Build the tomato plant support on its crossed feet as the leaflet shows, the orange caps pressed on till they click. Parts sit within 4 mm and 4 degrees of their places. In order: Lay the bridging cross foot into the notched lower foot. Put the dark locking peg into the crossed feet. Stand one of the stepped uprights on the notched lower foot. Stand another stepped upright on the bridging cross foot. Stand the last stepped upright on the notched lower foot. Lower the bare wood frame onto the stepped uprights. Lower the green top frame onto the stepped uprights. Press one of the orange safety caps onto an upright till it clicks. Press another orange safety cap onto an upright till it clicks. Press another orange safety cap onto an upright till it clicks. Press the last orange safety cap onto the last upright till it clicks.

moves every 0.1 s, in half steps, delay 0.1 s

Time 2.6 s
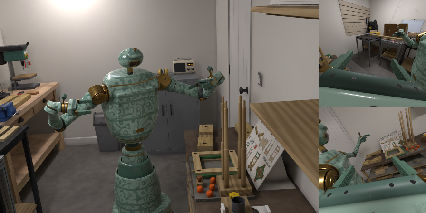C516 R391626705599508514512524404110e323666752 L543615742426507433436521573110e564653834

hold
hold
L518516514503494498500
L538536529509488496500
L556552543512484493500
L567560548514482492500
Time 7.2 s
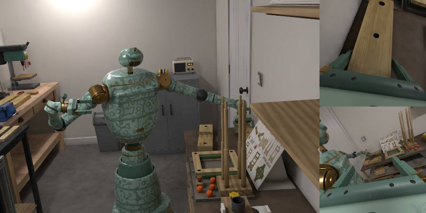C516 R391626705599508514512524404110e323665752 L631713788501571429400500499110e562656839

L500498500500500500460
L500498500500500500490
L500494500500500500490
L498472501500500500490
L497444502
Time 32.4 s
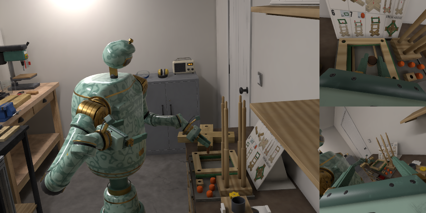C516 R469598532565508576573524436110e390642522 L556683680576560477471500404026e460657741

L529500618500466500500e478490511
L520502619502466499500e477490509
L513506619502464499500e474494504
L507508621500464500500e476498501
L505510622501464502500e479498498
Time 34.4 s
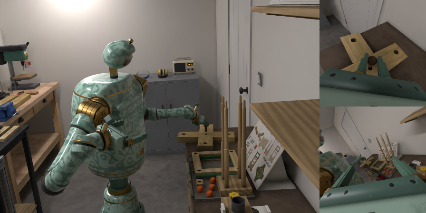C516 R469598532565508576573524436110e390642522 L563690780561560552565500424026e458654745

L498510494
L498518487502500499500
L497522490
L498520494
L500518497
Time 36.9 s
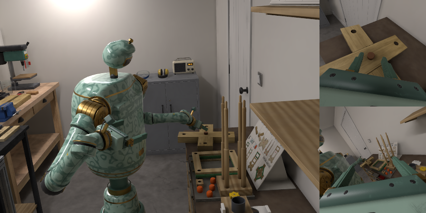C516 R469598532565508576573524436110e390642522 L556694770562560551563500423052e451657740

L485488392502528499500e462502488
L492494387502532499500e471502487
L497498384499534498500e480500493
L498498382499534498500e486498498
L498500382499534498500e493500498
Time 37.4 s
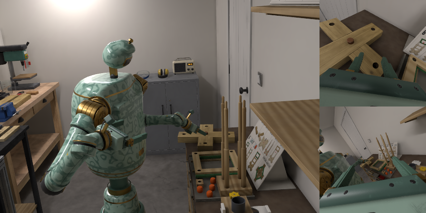C516 R469598532565508576573523436110e390642522 L553692741574559533541500409052e442657737

L499500384499536498500e499500498
L499502384499536498500
L498502382500536497500
L498502382500536500500
L499502384500536500500
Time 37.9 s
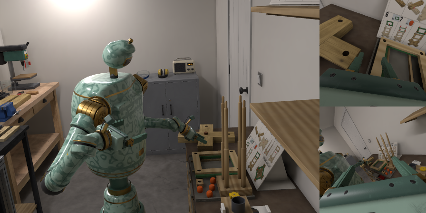C516 R469598532565508576573524436110e390642522 L553692710581558509510500401052e442658736

L498502382499536498500e529512492
L498502382499536498500e531514488
L498502382499536498500
L501504383499536498500
L502506384499536498500
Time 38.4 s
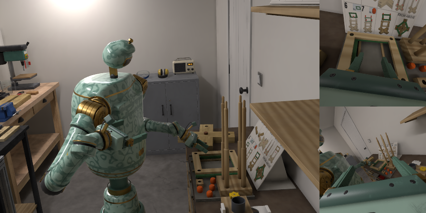C516 R469598532565508576573523436110e390642522 L552693679580557483479500402052e450661734

L504506383497536500500e557514480
L504508383497536500500e560516473
L504508383499536498500e565514470
L505508388500534500500e568510468
L506508396500532500500e567506466
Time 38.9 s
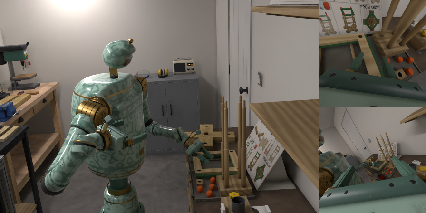C516 R469598532565508576573524436110e390642522 L553695649572556458450500414052e465665728

L505506419498526501500e554502473
L504504445498518501500
L502502472
hold
L500500500500502500500
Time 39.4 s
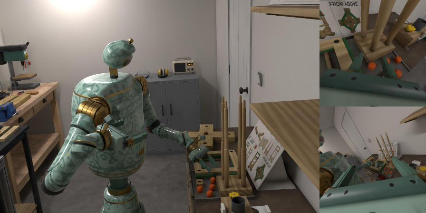C516 R469598532565508576573524436110e390642522 L554697633564556447437500423052e476666721

hold
hold
hold
L518508487
L536518471
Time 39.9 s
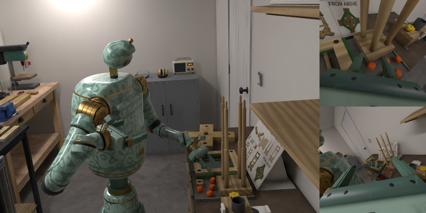C516 R469598532565508576573524436110e390642522 L555697633564556447436500423052e477666721

L549522459
L551522458502498499500
L542514466
L528506477
L513502488
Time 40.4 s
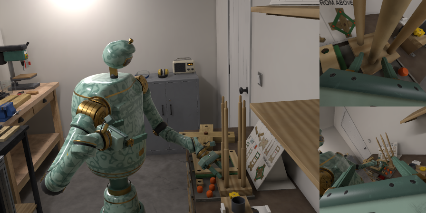C516 R469599532565508576573524436110e390642522 L567702624564556448437501422052e486667710

hold
hold
L500498503500500500460
L501498502500500500460
L500500500500500500468
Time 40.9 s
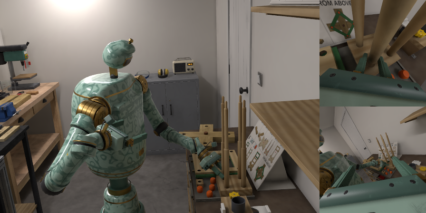C516 R469598532565508576573524436110e390642522 L568702623564556448437500423023e488667708

hold
L498496501
L498474501e501498502
L500450500e505496504
L501436502e509494506
L500432507e511494509
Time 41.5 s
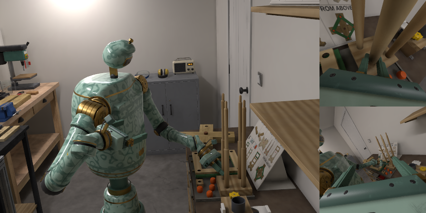C516 R469598532565508576573524436110e390642522 L568697623564556448437500423022e488666708

L501436539500492500500
L502446573500482500500
L502460598500478500500
L503472609500474500500e463494554
L504482614500474500500e457494554
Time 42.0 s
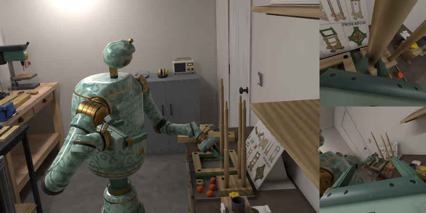C516 R469598532565508576573524436110e390642522 L568682636569556454445500417022e486664717

L502486615500472500500
L502486615500472500500
L502488615500472500500e461482551
L502490618501472502500e458480548
L502490618503472500500e459480545
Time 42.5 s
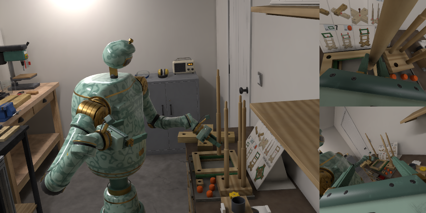C516 R469598532565508576573524436110e390642522 L568678665578556471466499406022e476661732

L502492618502472499500e460478544
L501492616502472499500e460478540
L500492619500472500500e462476536
L500492619501472502500e464478532
L500494619501472502500e464480526
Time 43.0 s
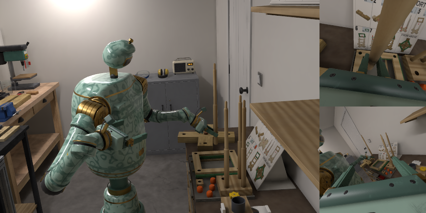C516 R469598532565508576573524436110e390642522 L568675696582556491489499401022e465655743

L499496617503472500500e467482522
L500500619502470499500e469486515
L500506619502468499500e473492507
L500512619500468500500e478496501
L500516619501468502500e484500499
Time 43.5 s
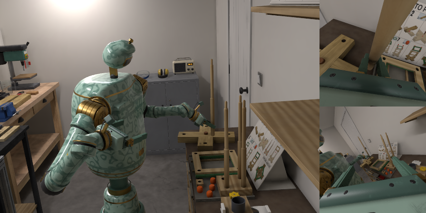C516 R469598532565508576573523436110e390642522 L568674726582556512515499401022e457650749

L500518619503468500500e490502497
L500518619502468499500e498504497
L499518617500468500500e502504496
L499518617500468500500e510504497
L499518614503468500500e516504498
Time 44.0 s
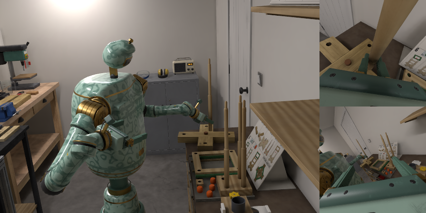C516 R469599532565508576573524436110e390642522 L569678757575557534541499409022e456650749

L498520616503468500500e523504498
L498520616502468499500e528502497
L498520616500470500500e533500498
L497520614500470500500
L498520613503468500500
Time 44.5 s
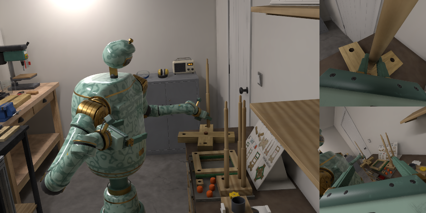C516 R469598532565508576573523436110e390642522 L569683787563556553565500424022e462650749

L498522608503470500500
L497522601500472500500
L496520580500478500500
L498518551501486502500
L497510527503492500500
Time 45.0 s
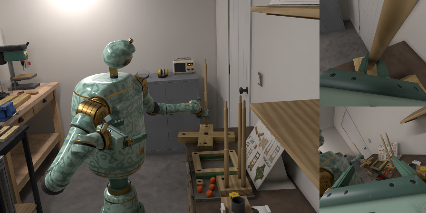C516 R469598533565508576573524436110e390642522 L568689814547556568582500443022e477646749

hold
hold
hold
hold
L500508497
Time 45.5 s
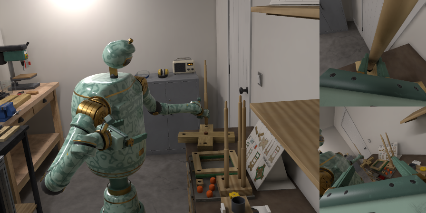C516 R469598532565508576573524436110e390642522 L568690816545556569584500445022e478646749

L501516494500502500500
L501518494
L500516497
L500514500
L500510500
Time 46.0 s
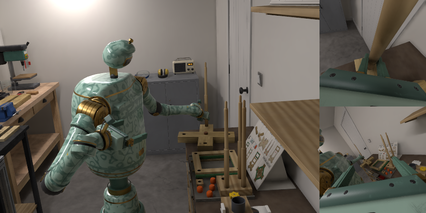C516 R469598532565508576573524436110e390642522 L568694816546556569583500444022e479647748

L500504500
hold
hold
hold
L500516500
L500532500
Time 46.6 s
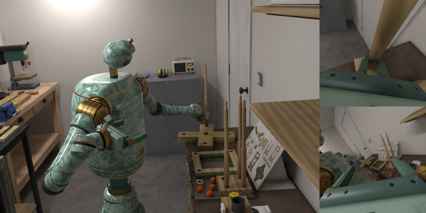C516 R469598532565508576573524436110e390642522 L568696816546556569583500444022e480647747

L502536499
L502530499500500500530
L500518497
hold
hold
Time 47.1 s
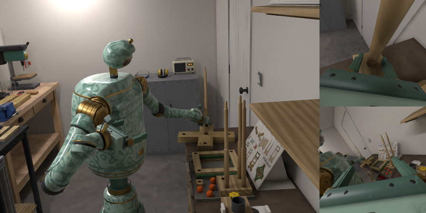C516 R469598532565508576573524436110e390642522 L569702816546556569583500445052e483648745

L496500498
L486496481e471518494
L472492458
L461482447
L459472441
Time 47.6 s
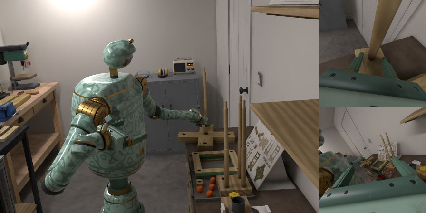C516 R469598532565508576573524436110e390642522 L565701810546556569583500444052e477652744

L465468429502504499500
L473468416500512500500
L484472403500520500500
L492476394500524500500e447512482
L500482388500528500500e455510483
